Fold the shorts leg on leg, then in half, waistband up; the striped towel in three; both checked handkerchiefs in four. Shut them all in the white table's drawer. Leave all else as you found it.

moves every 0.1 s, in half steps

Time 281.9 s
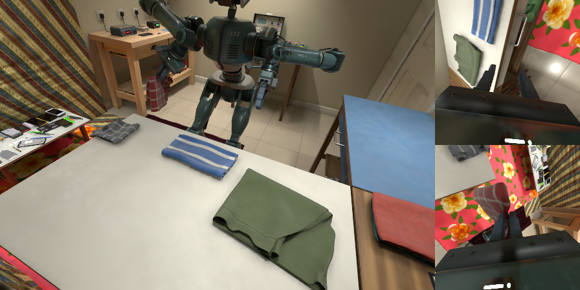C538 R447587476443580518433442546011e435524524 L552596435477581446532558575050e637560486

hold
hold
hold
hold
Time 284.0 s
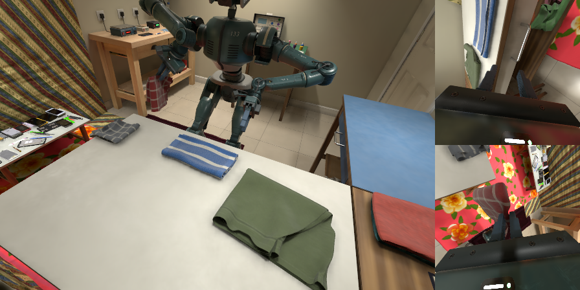C538 R447587476443580518433442546011e435524524 L540623435467556424522583552044e631572482

L475558494481500506500
L476558491481500506500e469542483
L476556491482500508500e465542484
L478552491484500508500
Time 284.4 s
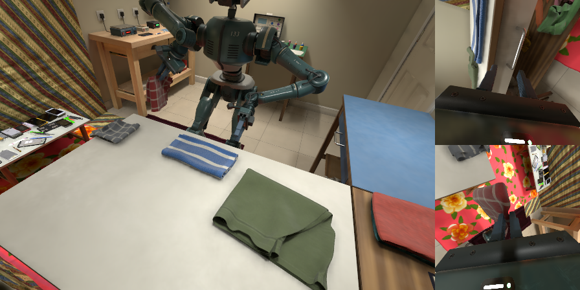C538 R447587476443580518433442546011e435523524 L535634434465546418518589542044e625581478

L478552491485500505497
L482542489487500504500
L487534492489500504500
L492522494492500503500
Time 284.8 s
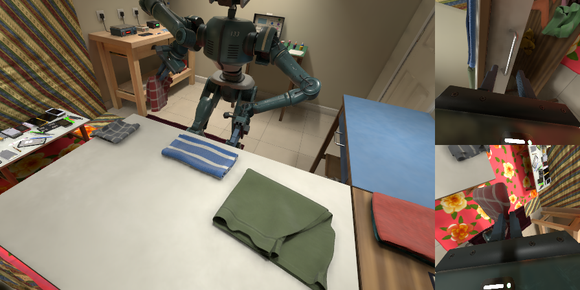C538 R447587476443580518433442546011e435524524 L531643432463536414514593533041e619589477

L495514497496500501500
L497506497
hold
hold
hold
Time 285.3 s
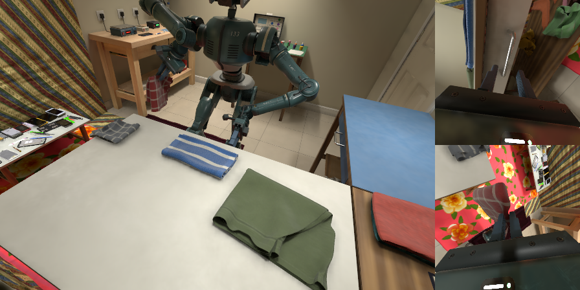C538 R447587476443580518433442546011e435524524 L530645431463535414514594532041e618591477

L498502494
L493504485500500500497
L487510475
L483514468
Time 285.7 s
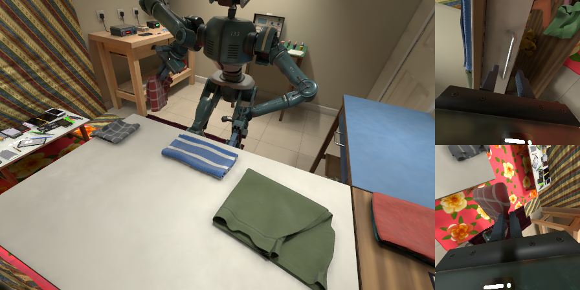C538 R447587476443580518433442546011e435524524 L528646428463534414514594532038e616592476

L480516465
L480516465500500500497e472504486
L481514462
L481514464
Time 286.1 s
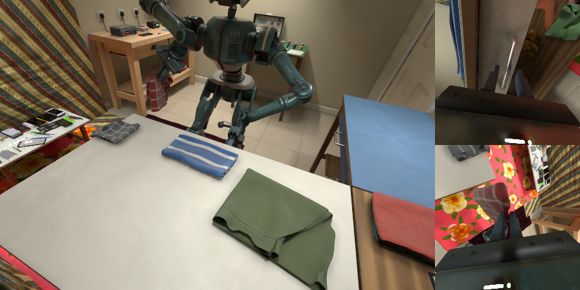C538 R447587476443580518433442546011e435523524 L525649421463534414514594531035e611593474

L487512473
L490508482
hold
hold
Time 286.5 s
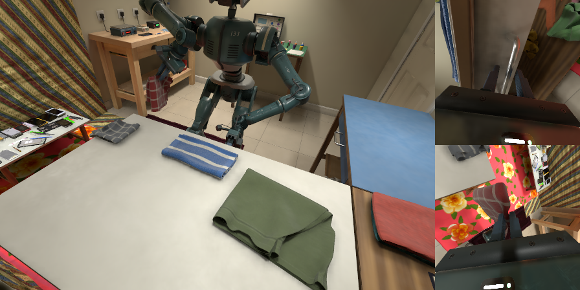C538 R447587476443580518433442546011e435523524 L522651417463534414514594532035e608594473

L500500500
L500500500500500500487
hold
hold
hold
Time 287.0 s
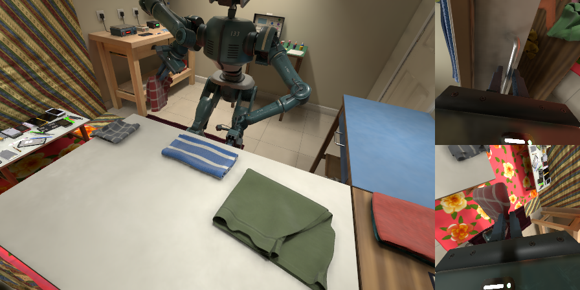C538 R447587476443580518433442546011e435523524 L522651417463534414514594532022e608594473

L500500500500500500490
hold
hold
hold
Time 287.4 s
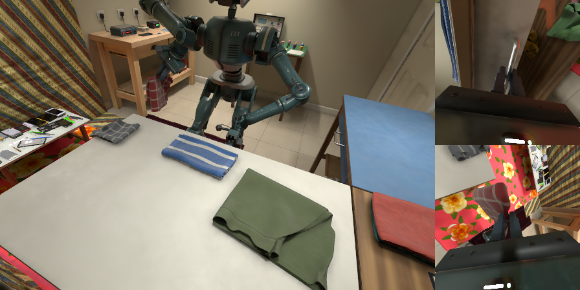C538 R447587476443580518433442546011e435523524 L522651417463534414514594532012e608594473

L500500500500500500488
hold
L500502500
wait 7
L501502502
L502502506
L504502511
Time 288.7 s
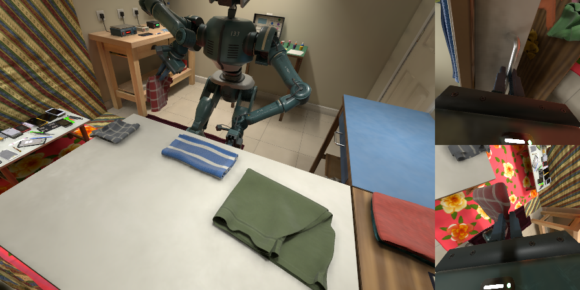C538 R447587476443580518433442546011e435523524 L522651417463534414514594531010e608594473

L508502518
L512502528
L515502537
L517502545
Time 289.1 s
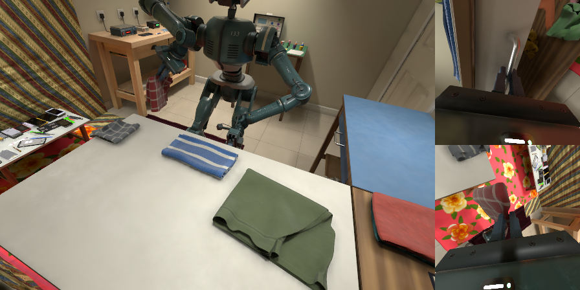C538 R447588476443580518433442546011e435523524 L523651419463534414514594531010e609594474

L519502549
L521502554e520498510
L522502558
L522502558
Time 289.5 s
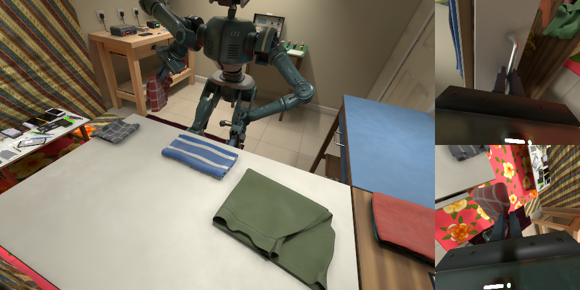C538 R447588476443580518433442546011e435524524 L527651427463534413514594531010e613594476

L522504558
L522504560
L521504563
L521504563
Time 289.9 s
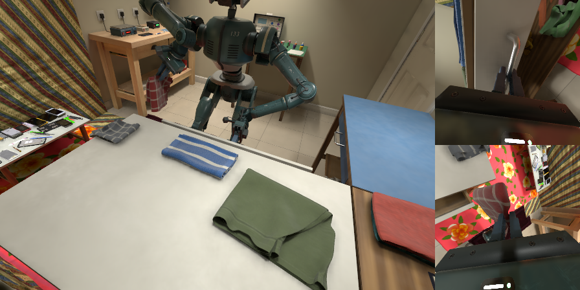C538 R447587476443580518433442546011e435523524 L532651436463534413513594531010e617595479

L521504561
L519504561e515502512
L519504563e512502511
L519504563
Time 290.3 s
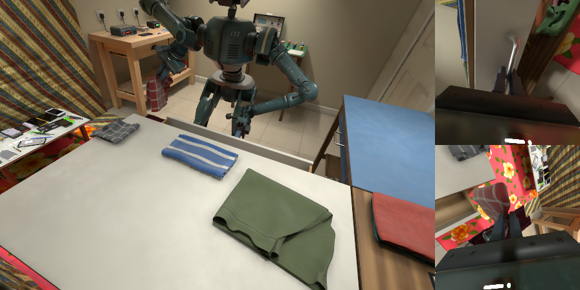C538 R447588476443580518433442546011e435524524 L536651446463533413513594531010e621595481

L517504564
L516504560
L513504557
L512504553
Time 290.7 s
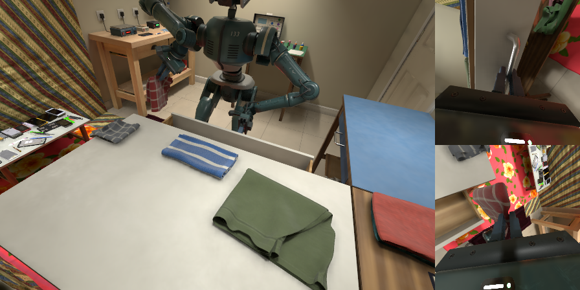C538 R447587476443580518433442546011e435524524 L540650454464533413513594530010e623595484

L508504548
L506504542
L505506539
L501506534
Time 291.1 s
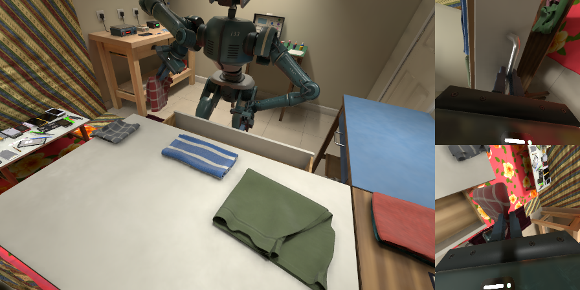C538 R447587476443580518433442546011e435524524 L542650459464533413513594530010e625596486

L499506528
hold
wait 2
L497506522
L499504523
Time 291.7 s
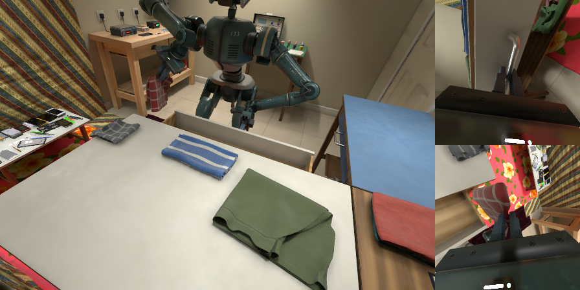C538 R447587476443580518433442546011e435524524 L543650460464533413513594530010e625596486

L504504524506502498500
L508504525
L510504528508502497500
L513504533
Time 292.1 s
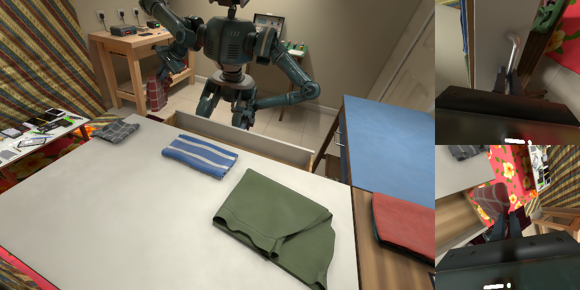C538 R447588476443580518433442546011e435524524 L544651462464535413514594532010e626596487

L515504537506502498500
L516504541506502498500
L517504543508502497500e510494505
L517504543
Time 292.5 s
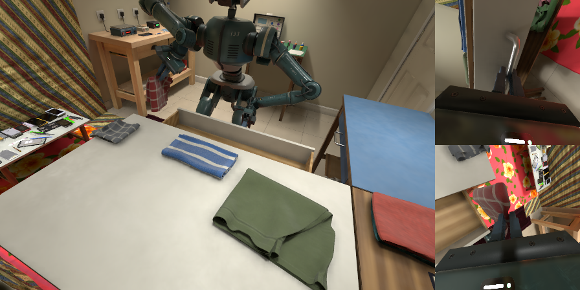C538 R447587476443580518433442546011e435523524 L546651467464537414515593534010e628595488

L517504543506502498500
L519504544506502498500
L520504546508502497500
L520504548508502497500
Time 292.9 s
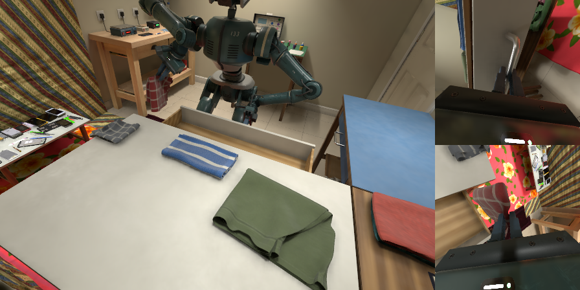C538 R447587476443580518433442546011e435523524 L548651473464539415515592536010e629595490

L519504549
L518504547506502498500
L516504541
L512504536506502498500
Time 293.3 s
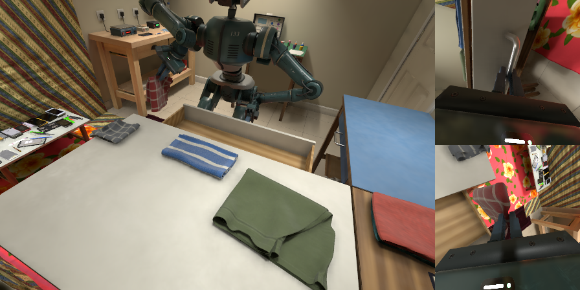C538 R447587476443580518433442546011e435523524 L552651479465541416516591538010e631596492

L510506530
L508506525
hold
hold
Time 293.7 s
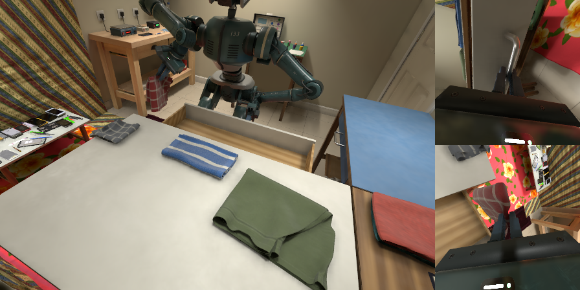C538 R447587476443580518433442546011e435523524 L553651482465542416516591539010e631596493

hold
L504506518
L505506520
L508506525
L510506528
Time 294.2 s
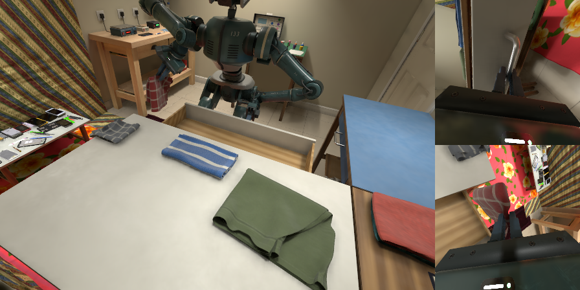C538 R447588476443580518433442546011e435524524 L553651483465542416516591539010e632596493

L512506534
L513506538
L513506540e499506504
L513506538
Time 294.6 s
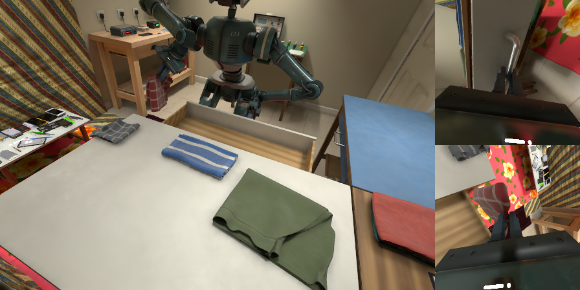C538 R447587476443580518433442546011e435523524 L556651488465542416516591538010e632597494

L512506536
L513506538
L512506536
L511506532
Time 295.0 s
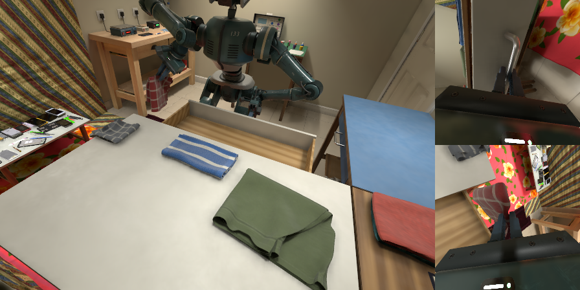C538 R447587476443580518433442546011e435523524 L558651492465542416516591538010e632598496

L509506527
L506506523
hold
L503506516
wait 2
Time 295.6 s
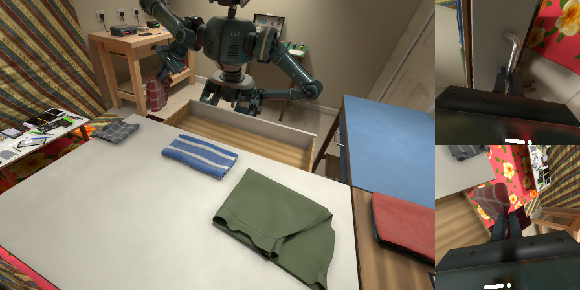C538 R447587476443580518433442546011e435523524 L558651493465542416516591539010e632598496

L503504508504502499505
L501500502504502499510
hold
L499498498502500499500
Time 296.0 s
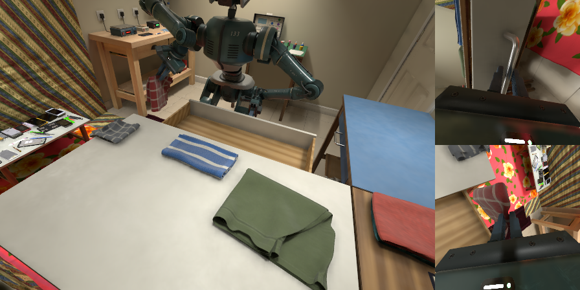C538 R447587476443580518433442546011e435523524 L558651494464544417517590540020e633598496

L499500498
hold
L499500498500500500496
hold
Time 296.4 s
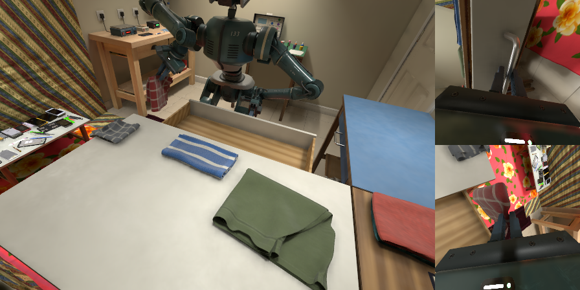C538 R447587476443580518433442546011e435523524 L558651494464544418517590541016e633597496

L500500500500500500496
hold
hold
L500500500500500500508
L501500502
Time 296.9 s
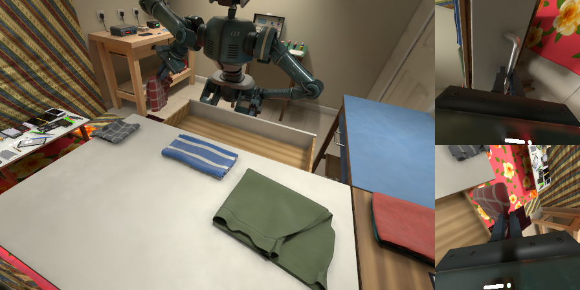C538 R447587476443580518433442546011e435523524 L558651494464544418517590541014e633597496

L501498502500500500516
L501498504
L501498504500500500503
L504496507
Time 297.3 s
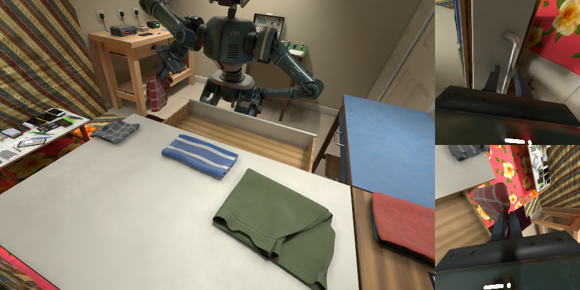C538 R447587476443580518433442546011e435523524 L559650494465544418517590541032e633597497

L508494510
L511492515
L515490518
L518488521e520492521
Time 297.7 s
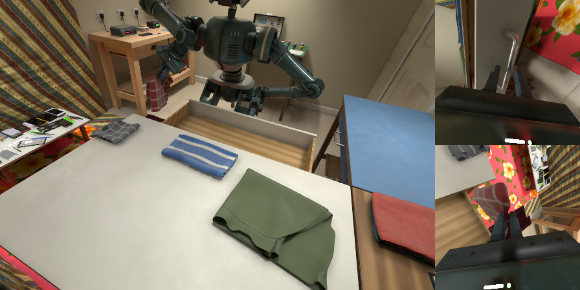C538 R447587476443580518433442546011e435523524 L561649497464544418517590541032e635597498

L518486521498500501503e524490526
L513488514
L510488503494500502500
L509484497491500503500
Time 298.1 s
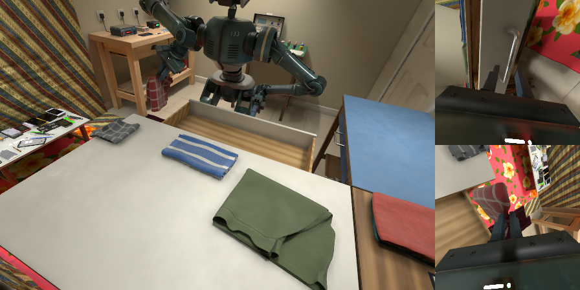C538 R447587476443580518433442546011e435523524 L564646500464542417517591539035e638595501

L513476496487500504500
L518466492484500508500
L525458487480500509500
L530450482476500510500
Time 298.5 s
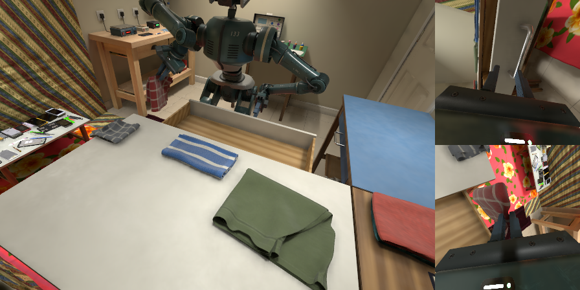C538 R447587476443580518433442546011e435523524 L567639498463531413512595528035e641590502

L529448473472500512500
L525444456470500512500
L524438439468500513500
L517436431468500513500
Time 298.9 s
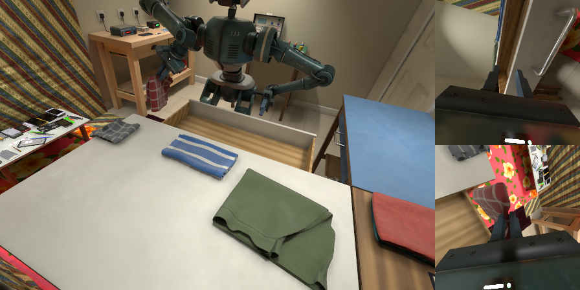C538 R447587476443580518433442546011e435523524 L573628489461509408504600508035e645580503

L508436430470500512500
L496436427475500513500
L491434425478500510500
L486436422480500509500
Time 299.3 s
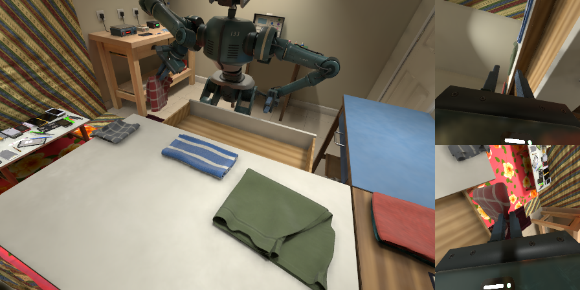C538 R447587476443580518433442546011e435523524 L573614474461488409495599489035e647570503

L483438419482500508500
L477444421482500508500
L475450426485500507500
L472458429
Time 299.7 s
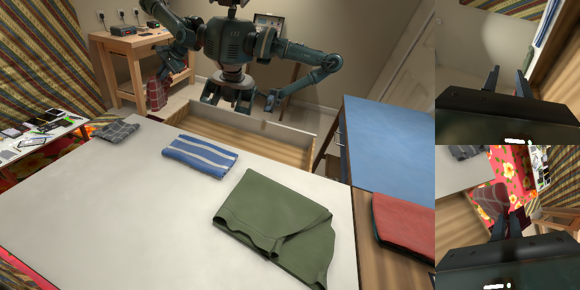C538 R447587476443580518433442546011e435523524 L569602458461474411490597477035e647567503

L470464430504498499500
L471470434508498497500
L472474438509500497500
L478484446511500494500
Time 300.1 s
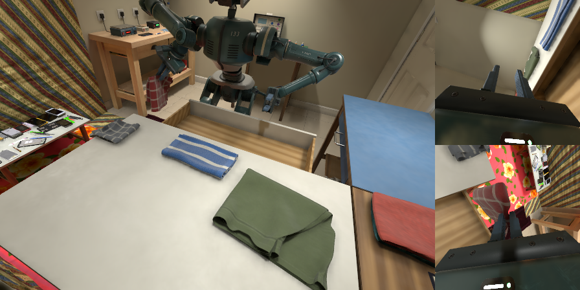C538 R447587476443580518433442546011e435523524 L563596446462477411490597479035e646566501

L481492456513500494500
L486506465520500491500
L488518470528500488500
L490530476532500487500
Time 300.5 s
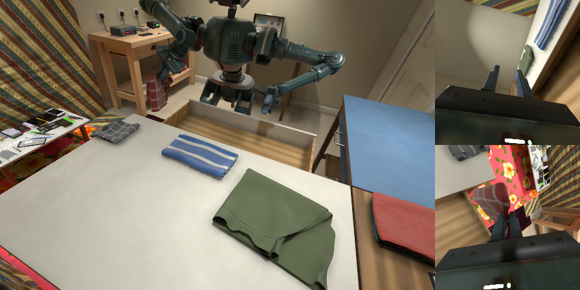C538 R447587476443580518433442546011e435523524 L560595436461489409496599490035e646565501

L491538480532500487500
L492540482532500487500
L494538483532500487500
L494530483532500487500
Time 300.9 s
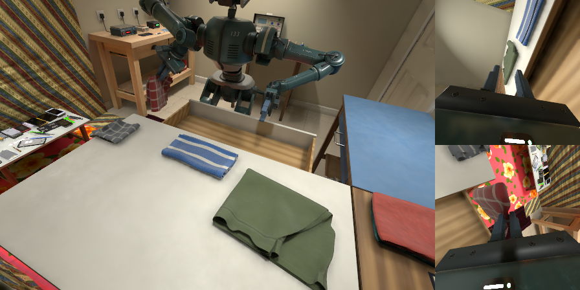C538 R447587476443580518433442546011e435523524 L557604432461517409507599515035e646565500

L493520485532500487505
L491510486533500487500
L494504487535500486506
L494500487537500485500
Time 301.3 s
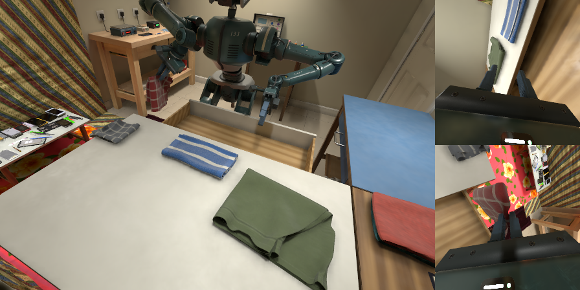C538 R447587476443580518433442546011e435523524 L556607428464541416517591538045e645565498

L494498489537500485505
L490498491537500485500
L490498491537500485506e476500460
L490496491537500485500
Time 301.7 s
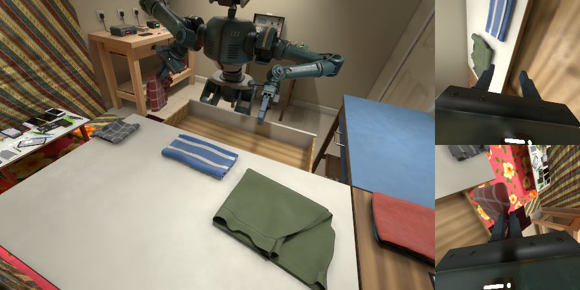C538 R447587476443580518433442546011e435523524 L554606426470565430526576559056e641566492

L493492492535500486503
L492494496533500487500
L493492498528500490500
L496494499519500494500
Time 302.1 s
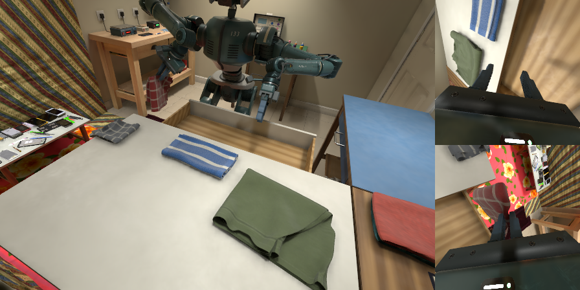C538 R447587476443580518433442546011e435523524 L553604425477582447532558575059e634566484

L499496498511500496500
L500498500
hold
L500500500
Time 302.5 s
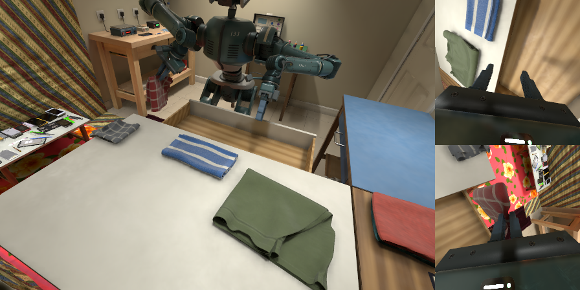C538 R447587476443580518433442546011e435523524 L553604424479585451533553578059e633566482

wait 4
L498502501
hold
hold
hold
